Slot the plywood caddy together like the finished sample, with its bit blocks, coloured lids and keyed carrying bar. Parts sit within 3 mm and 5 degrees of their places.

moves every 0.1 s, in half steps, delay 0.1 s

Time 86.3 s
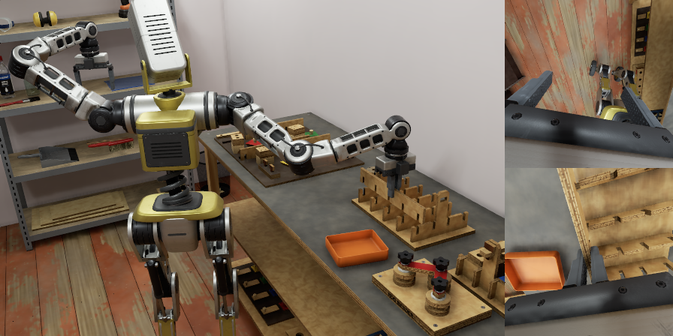C524 R595693609500600500592500539009e526657608 L344630727500600500600500502110e311588664

hold
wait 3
R502498502
hold
hold
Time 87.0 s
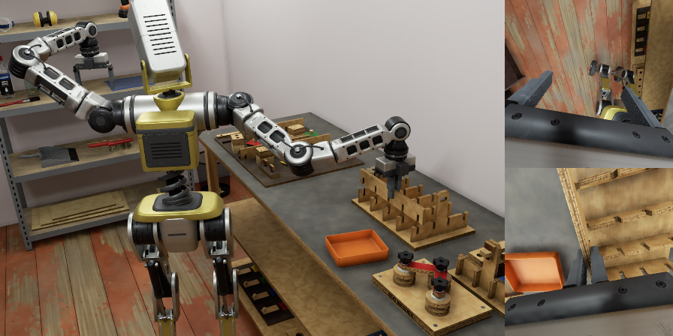C524 R595693609500600500592500539009e526658609 L344630727500600500600500502110e311588664

hold
R500514500498498500500
R502530502496498500500e499526512
R502536502496498500500e501538520
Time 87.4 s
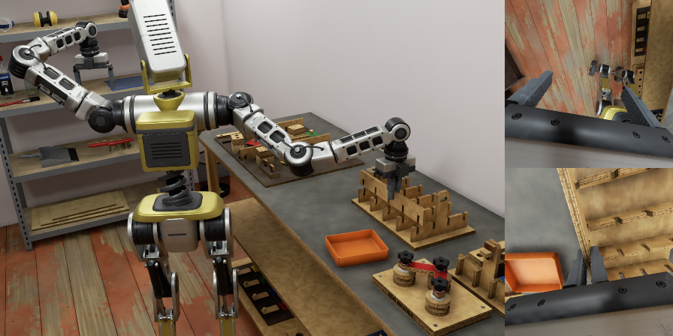C524 R596694609500600499592500539009e526658609 L344630727500600500600500502110e311588664

R502532504e501536520
R496526508e499536520
R495522516e497540524
R495518512e497530518
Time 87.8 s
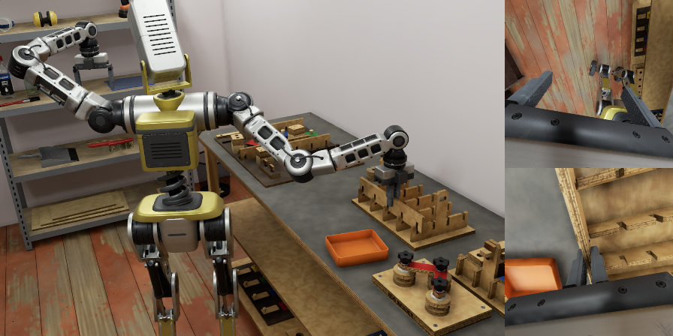C524 R595701610500600498592501539009e526666613 L344630727500600500600500502110e311588664

R500518504e497518512
R502522498e499516512
R502528498e497522516
R502532498e497524516
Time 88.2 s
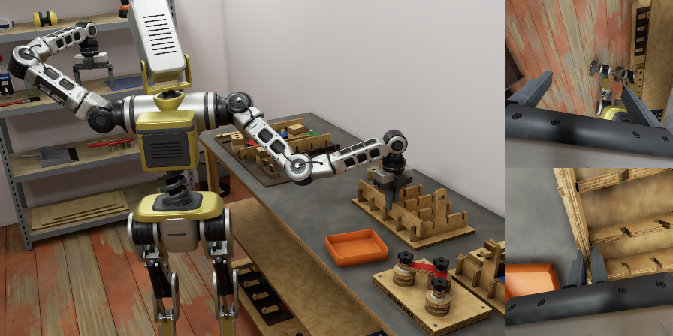C524 R595705611500600498592501540009e526671616 L344630727500600500600500502110e311588664

R500536498e497522518
R502540496e499520518
R502546496e497520516
R502544496
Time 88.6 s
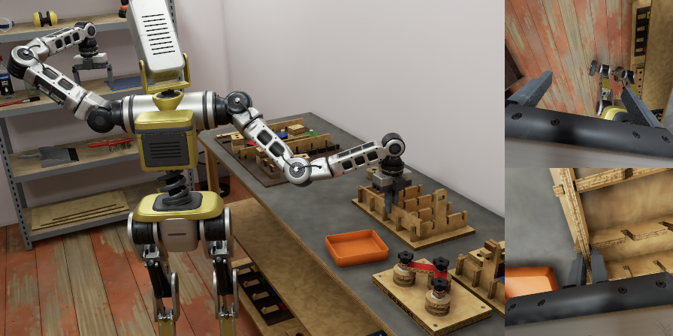C524 R595708611501600497592500539009e526674620 L343630727500600500600500502110e311588664

hold
hold
R500514498
R500504498500500502512
R500500500
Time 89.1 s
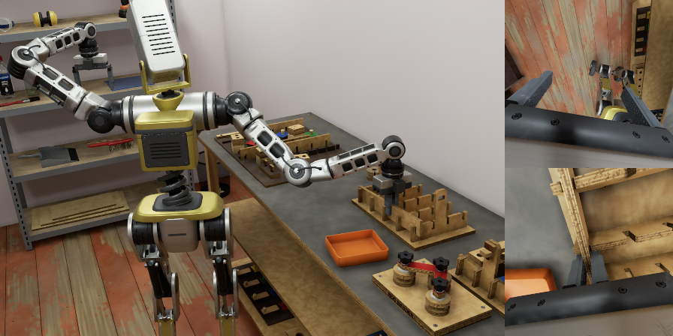C524 R595709611501600497592500540009e526676621 L344630727500600500600500502110e311588664

hold
hold
R500494500e498492492
R500480500e499482484
